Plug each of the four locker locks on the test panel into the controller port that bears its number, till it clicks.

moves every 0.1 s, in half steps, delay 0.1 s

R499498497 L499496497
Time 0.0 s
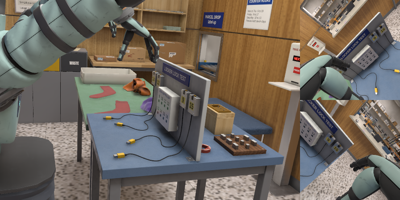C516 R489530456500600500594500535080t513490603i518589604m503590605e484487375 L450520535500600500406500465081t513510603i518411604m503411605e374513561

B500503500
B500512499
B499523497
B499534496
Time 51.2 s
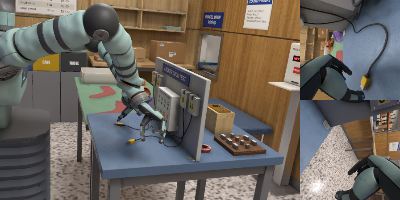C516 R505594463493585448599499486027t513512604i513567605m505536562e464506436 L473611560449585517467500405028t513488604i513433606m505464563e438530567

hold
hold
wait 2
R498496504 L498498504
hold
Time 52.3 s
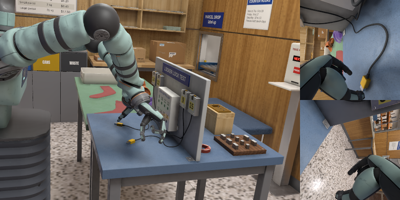C516 R505594464492585448599500485027t513512604i513567605m505536562e464506437 L473613561449584517468500405027t513488604i513434606m505464563e438531566

L498524504t500496500i500506500
L497518503501500498500t500496500i500506500
L497510501i500506500
Lt500496500i500506500
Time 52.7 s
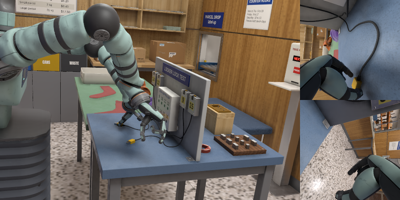C516 R505594464492585448599500485027t513512604i513567605m505536562e464506437 L473618561449585516469500405018t513482604i513441606m505464563e438536566

Lt500496500i500506500
Lt500496500i500506500
Lt500496500i501506500
Lt500496500i501507500
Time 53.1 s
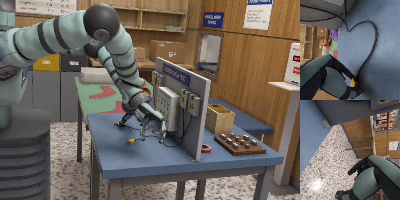C516 R505594464492585448599500485027t513512604i513567605m505536562e464506437 L473619561450585516469500405010t513478604i513447606m505464563e438536566

Lt500496500i501507500
R497496501 Lt500497499i500505498
L496496500t501490497i502511495m500500498
L496486500500502500500t501486496i502514494m500500497
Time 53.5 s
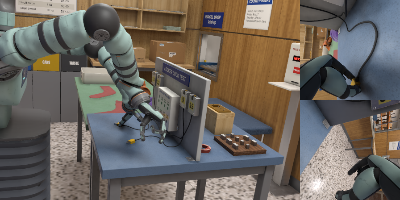C516 R505594464492585448599500485027t513512604i513567605m505536562e464506437 L473619561450585516469500405007t513477605i513451607m505464563e438536566

L498472499500508500500t501491498i502508497
L502452494500520500500m500500497
L505436489500532500500m500500497
L506430485500544500500i501508497
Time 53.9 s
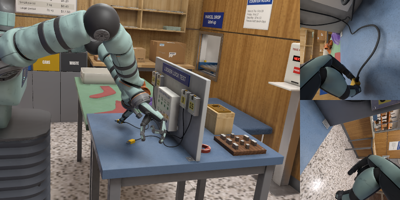C516 R505594464492585448599500485027t513512604i513567605m505536562e464506437 L474613560451585520462500408006t513476604i514452606m505463560e438531567

L508432480500552500500m500500497
L512438477500556500500t501489497i501510496
L514444477500560500500t501487496i501511495m500500497
L512450477500560500500t502485496i502513495e489478537
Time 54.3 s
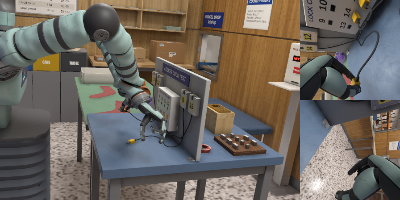C516 R505594463492585448599500485027t513512604i513567605m505536562e464506437 L477599556463585537430500429006t513476604i514452605m505463556e436518570

L512456475500560500500t502484495i503515494m500500498
L514462476500562500500t502483494i503517493m500499498
L512466475500562500500t502482494i503518492
L512474475500560500500
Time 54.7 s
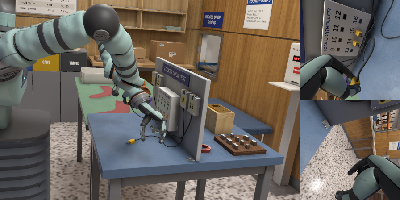C516 R505594464492585448599500485027t513512604i513567605m505536562e464506437 L481589551484585550405500469005t513475604i516452606m506463554e433513578

L514478476500562500500t503483494
L515484474500562500500
L517488475500562500500
L517494475498564499500
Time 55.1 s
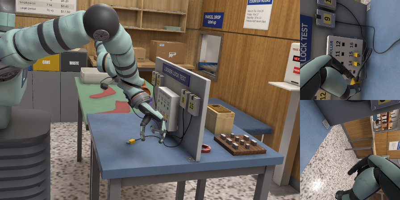C516 R505594464492585448599500485027t513512604i513567605m505536562e464506437 L485585544509585553401500517005t513475604i513452605m506462553e431515588

L519498475498562499500
L521500476498562499500e488524534
L525502476498562499500e489516528
L530506473500562500500
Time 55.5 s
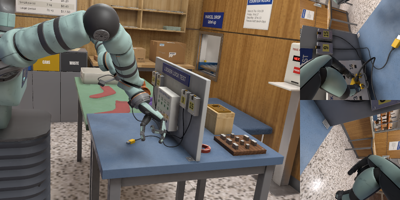C516 R505594464492585448599500485027t513512604i513567605m505536562e464506437 L491584538532585542421500561005t513475604i513452605m506462553e428520597

L536510476499562502500
L545510480497556501500
L551508486497546501500
L552504493498530499500
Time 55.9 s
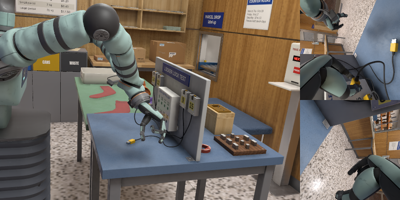C516 R505594464492585448599500485027t513512604i513567605m505536562e464506437 L500586532547585524456499590005t513475604i513452605m506462553e428522598

L549500501499516497500
L533500505499508497500
L516500504
L505498504500502500500e502508496
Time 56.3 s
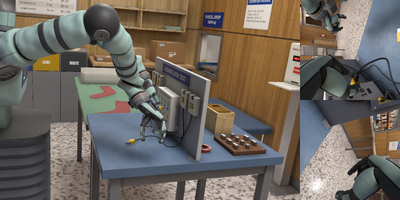C516 R505594464492585448599500485027t513512604i513567605m505536562e464506437 L510587531551585515471501596005t513475604i513452605m506462553e431525593

Lt501488496i502512495
Lt500493498i501508497
hold
L498498499
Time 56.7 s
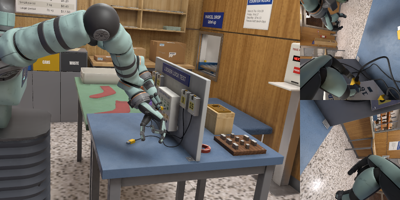C516 R505594464492585448599500485027t513512604i513567605m505536562e464506437 L511588532551585515472501596006t513475604i513452605m506462553e431525592

L503498499502498501500t501492498
L505498498504496502500
L505496498
L506496502
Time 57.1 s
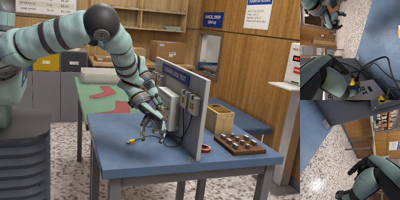C516 R505594464492585448599500485027t513512604i513567605m505536562e464506437 L513588531550585516470499595006t513476604i513452605m506462553e432525591

L506498502
L505498504
L505496504
L505496504t500491498
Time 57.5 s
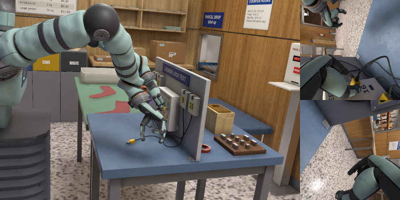C516 R505594464492585448599500485027t513512604i513567605m505536562e464506437 L514588532550585517470499595006t513476604i513452605m506462553e432527590

L505498504t500489497i502510497
Lt500487496i502512496
Lt500485496i503514495
Lt499484495i502516494
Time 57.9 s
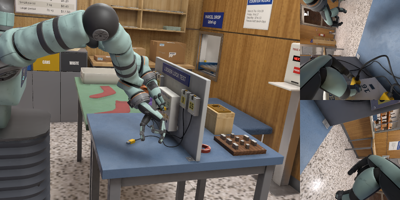C516 R505594463492585448599500485027t513512604i513567605m505536562e464506437 L515588532550585517470499595006t515475604i514452605m506462553e433528590

Lt500478492i503521490
L505498509t501468485i505531481
L512498513t502467483i507532479
L516498513t503466482i507534478
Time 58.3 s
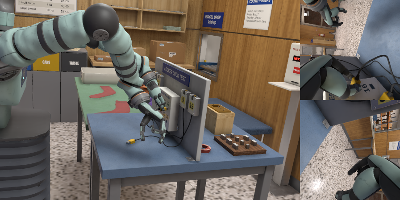C516 R505594463492585448599500485027t513512604i513567605m505536562e464506437 L516588532550585517470499595005t514474604i514452605m506462553e433528590

L518498514
L518500514
L520502515
L521502517
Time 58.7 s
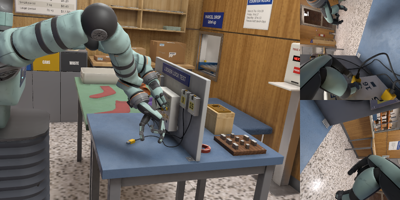C516 R504593463493585448599500485027t513512604i513567605m505536562e464506437 L517587532550585516470499596003t518473603i514452606m506462553e433531589

L519502516
hold
hold
hold
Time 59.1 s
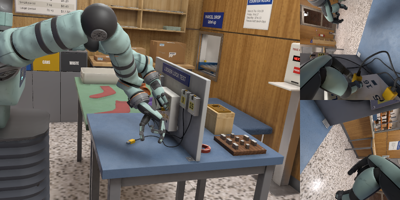C516 R504594463493585448599500485027t513512604i513567605m505536562e465507437 L518587533549585516471499596003t521473603i514452606m506462553e433532588

L513502516
L512502518
L514500519
L516500519
L516502519
L516502519
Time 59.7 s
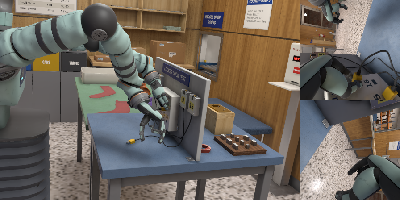C516 R504594463493585448599500485027t513512604i513567605m505536562e465507437 L519587533549585516471499596003t521472603i514451606m506462553e433532588

hold
hold
hold
L507502514t498483494i503520491
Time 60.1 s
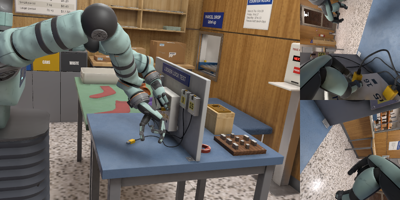C516 R504594463493585448599500485027t513512604i513567605m505536562e465507438 L519587533549585516471499596003t521472603i514451606m506462553e433533588

L498502510t501500500i500501500
L489502506t500501500i500499500
L480500501499500497500t500502500
L470500494t500503500i500500499e494478510
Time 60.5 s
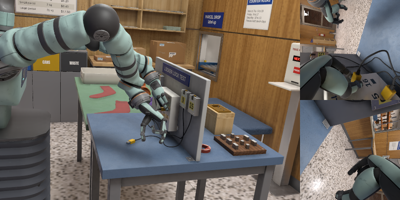C516 R505594464492585448599500485027t513512604i513567605m505536562e465507438 L518588534550585517470499595005t521473603i513447607m506462553e433531590

L464496487t500503500i500500499e495478507
L469494487500502500500t497506501i500495499m500501503e497484503
L480494492t494505501i499495499m500502504
Lt493502501i499497500m500501507
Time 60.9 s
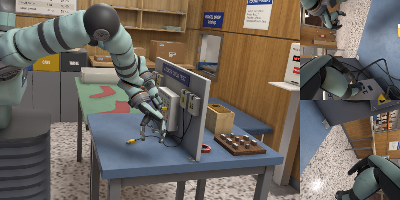C516 R505594464493585448599500485027t513512604i513567605m505536562e464506437 L512588532551585516471500596011t520477603i513445605m506463554e432526592

L496500500m500501506
Lt497499500m500500505
Lt498499500m500499503
Lm500499501
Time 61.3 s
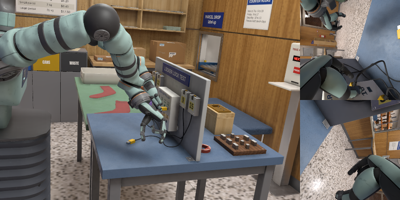C516 R505594464492585448599500485027t513512604i513567605m505536562e464506437 L512588532551585515471500596012t514478604i513443606m506464561e431525592

Lm500499501
L496496498
L496496498
hold
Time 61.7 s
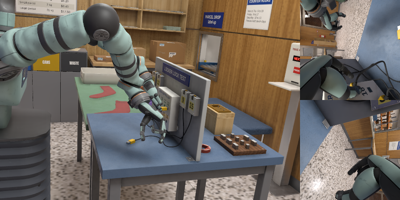C516 R505594464492585448599500485027t513512604i513567605m505536562e464506437 L512588531551585516471500596012t513478604i513443606m506463562e431525591

L496496500
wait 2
L496496500498500499500t500496501i501506500
L495496502
Lt500496500i501506500
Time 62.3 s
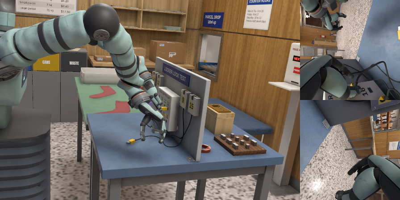C516 R505594464492585448599500485027t513512604i513567605m505536562e464506437 L512588531551585515471500596010t513477605i513446606m506463562e431525592

L497498501t499494500i500506500
Lt499494500i500506500
Lt500495500i501506500
L501498503t500494499i501506499
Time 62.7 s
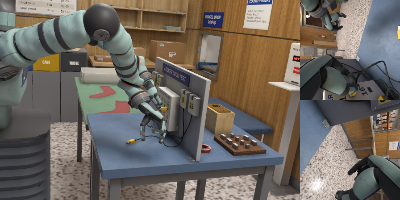C516 R505594464492585448599500485027t513512604i513567605m505536562e464506437 L512588532551585515471500596000t512471605i513453606m506463562e431525592

L508498506t501496499
L512498507t500492497i501508497m500500499
L515500511t499487495i502512495m500500497
L518502514t498483494i502516493
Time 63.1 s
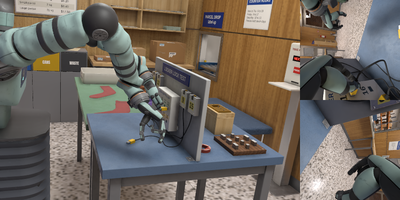C516 R504593463493585448599500485027t513512604i513567605m505536562e464506437 L513588532551585515472500596000t515470605i514455606m506463562e432527592

L520502515t499482493i502518492m500500497
L520502515m500500497
L518504514501500498500
Lm500500497
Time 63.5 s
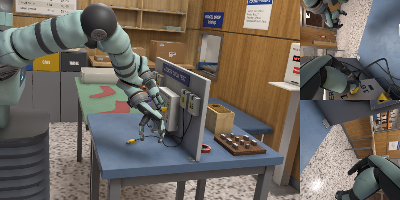C516 R504593463493585448599500485027t513512604i513567605m505536562e465507437 L513587532550585514472501596000t519468604i517454606m506463558e432529591

hold
hold
L523500514i500518492m500500498
L524498514
L521500513
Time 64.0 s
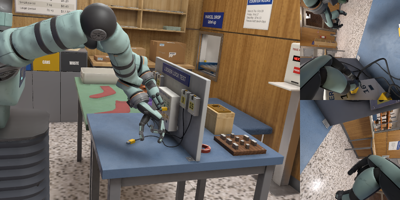C516 R504593463493585448599499485027t513512604i513567605m505536562e465507437 L514587533551585514472501596000t518468604i516454606m506463555e432530591

L524500516m500499498
hold
hold
hold
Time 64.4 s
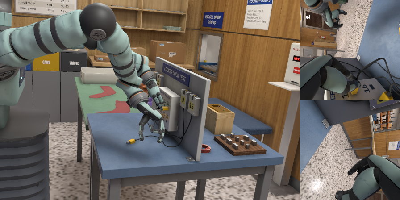C516 R504593463493585448599499485027t513512604i513567605m505536562e465507437 L514587532550585514473500596000t517468604i515455606m506462553e432530591

L515502511
L504502506
L499502502
L494502500
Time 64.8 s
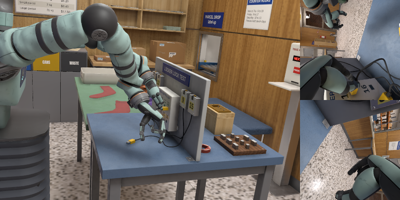C516 R505594464493585448599500485027t513512604i513567605m505536562e465507437 L514587532551585514472500596000t515468604i514455606m506462553e432529592

L492500499
hold
L494498500
hold
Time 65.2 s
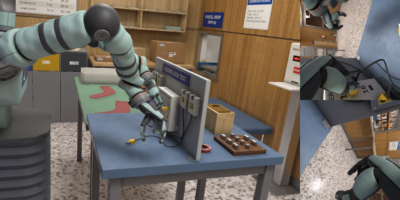C516 R505594464492585448599500485027t513512604i513567605m505536562e465506437 L513588532551585515472500596000t514468604i514455606m506462553e432527592

hold
hold
R496498505 L494498498t501487495i503514494m500500501
R494500510500502500500 L494496498t500500499i500500499m500502503
R491502522500506500500 L490490498t500515500i499484500m500500506
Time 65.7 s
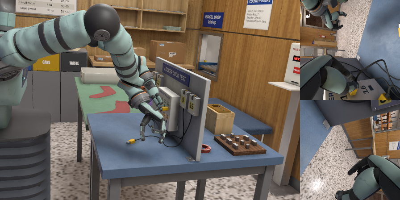C516 R505594464492585448599500485027t513512604i513567605m505536562e465506437 L513588532551585515472500596000t513468604i516455606m506462553e431527592

R489504532501510498500 L482478497t500519500i497479499m500501509
R485506541501512498500 L470460499t500520500i498479499m500501506e490464509
R482508553500514500500 L461448506t500511500i499489499m499500504e482452518
R478510564500518500500 L447448530e465450542
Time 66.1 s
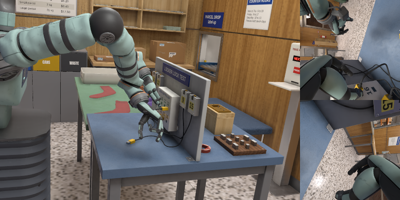C516 R502596472489585449597499477027t513512604i513567605m505536562e466508445 L509582532551585515472500596024t513486604i513435605m506464561e430521593

R476512574500522500500 L435454560
R474512584500524500500 L434466583m500500501
R473512588500524500500 L437484595
R473514588500524500500 L438494598
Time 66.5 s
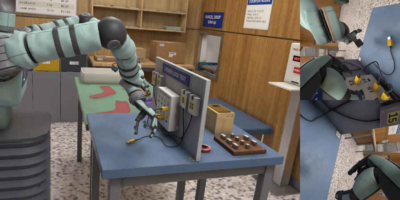C516 R497599489480585451592499461027t513512604i513567605m505536562e468514461 L496574546552584515472501596028t513489604i513433605m505463562e419512607

R472518584500524500500 L438498598e424504570
R474522580503524499500 L438500593
R477526573503522499500 L439502585
R480530559500518500500 L448504574
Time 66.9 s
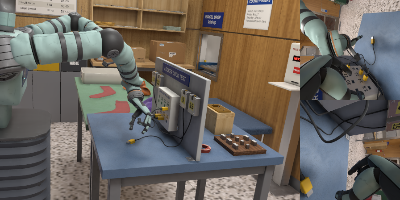C516 R491604509471585456583499444027t513512604i513567605m505536562e464523480 L483573567552584514472501596028t513489604i513433605m505463563e402512623

R485530541500514500500 L457504558
R493524523503508499500 L470502537
R496516509 L482500518
L491498505
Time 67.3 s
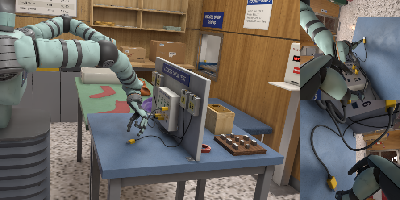C516 R489610518467585459577500437027t513512604i513567605m505536562e460533491 L475575579551585514472501596028t513489604i513433605m505463563e388515631

R499500497
hold
hold
hold
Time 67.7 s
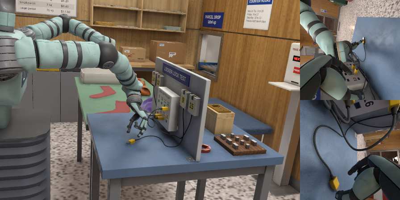C516 R489611518467585459578500437027t513512604i513567605m505536562e459534492 L474575580551585515472501596028t513489604i513433605m505463563e387516631

hold
R499496493 L500498496
L502498494
R498498495
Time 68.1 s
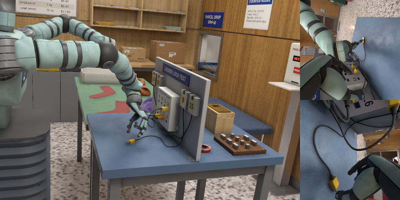C516 R489611518467585459578500437027t513512604i513567605m505536562e460533492 L474575580551585515472501596028t513489604i513433605m505463563e387516631

hold
hold
R499508497500502500500t500503500i500498500
R500522496499504502500t500505500i500495500
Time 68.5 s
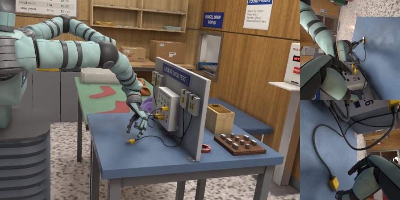C516 R489612517467585459577500437027t513512604i513567605m505536562e460533491 L475575579551585515472501596028t513489604i513433605m505463563e387516631

R498526495
R497526497t500504500i500495500
R497518497t500504500i500495500
R497510497t499504500i500495500
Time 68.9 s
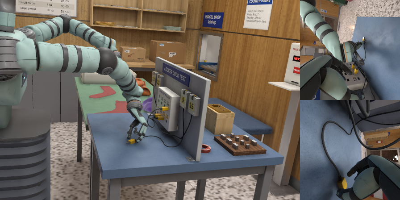C516 R489618517465585459576500436019t513517604i513562605m505536562e459539493 L475575579551585515472501596028t513489604i513433605m505463563e387516631

Ri500495500
R499498497t500504500i500495500
Rt500504500i500495500
Rt500504500i500495500
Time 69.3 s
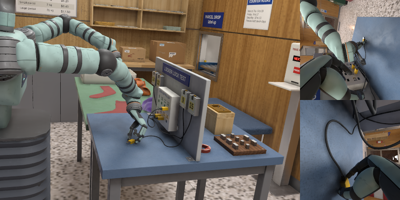C516 R489619517466585459576500436013t513521604i513556605m505536562e459540493 L475575579551585515472501596028t513489604i513433605m505463563e387516631

Rt500504500i500495500
Rt500504500i500495500
Rt500504500i501495500
R499494497t500501500i500498500
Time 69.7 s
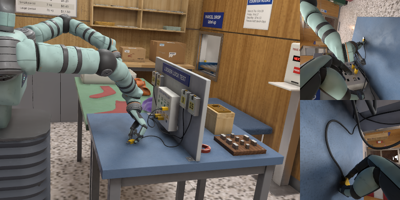C516 R489619517466585459577500436006t513524605i513551606m505536562e459540493 L475575579551585515472501596028t513489604i513433605m505463563e387516631

R499486497500498500500t500507498i501492497m500500499
R496472498500492500500t501514495i502486494m500500497e506484492
R496452505500480500500t502519493i504482492
R494436508500468500500i503483493m500500497
